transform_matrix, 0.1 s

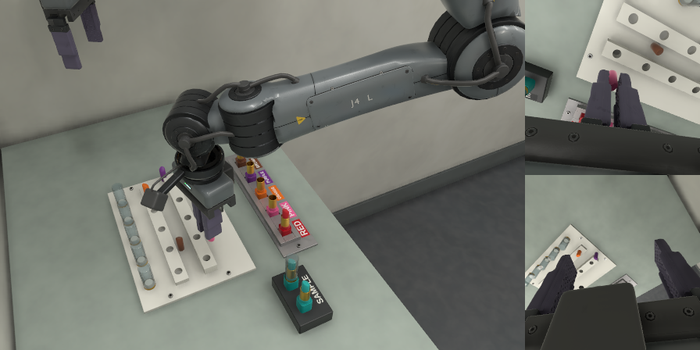R 534 22 264, 0 0 -100, 0 -100 0, 94. L 256 292 102, 0 1 -100, 72 -70 0, 11. Base. Camera 108 760 668, 9 -72 -69, -99 -11 -1
right matrix: 1.000 0.000 -0.001 0.534 0.000 -1.000 0.000 0.022 -0.001 0.000 -1.000 0.264; gripper: 0.094
left matrix: 0.697 0.717 0.003 0.256 0.717 -0.697 0.006 0.292 0.007 -0.002 -1.000 0.102; gripper: 0.011
base: 0.000 0.000 0.000

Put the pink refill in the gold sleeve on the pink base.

right matrix: 1.000 0.000 0.000 0.534 0.000 -1.000 0.000 0.022 0.000 0.000 -1.000 0.264
left matrix: 0.886 0.463 0.005 0.238 0.463 -0.886 -0.003 0.269 0.003 0.005 -1.000 0.102; gripper: 0.008
